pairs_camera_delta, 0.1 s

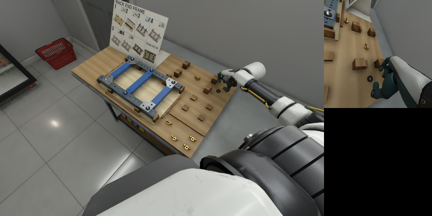R 335 -123 831, 0 54 84, -25 -81 52, 22, tips 17 21 107, 17 73 108, 7 43 74, -10 40 66, -21 39 59. Base. Head -26 57. Camera 709, 0 -54 -84

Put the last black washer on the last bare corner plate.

position x=-1 y=+0 z=+1 rotation rx=+0.0 ry=+7.2 rz=+11.4 grip=-3 thumb thumb_x=+0 thumb_y=+1 thumb_z=-1 index index_x=+0 index_y=-4 index_z=-1 middle middle_x=+0 middle_y=+0 middle_z=+1 ring ring_x=+0 ring_y=+0 ring_z=-1 little little_x=+0 little_y=+1 little_z=+0 | base forward=+0 left=+0 turn_left=+0.0
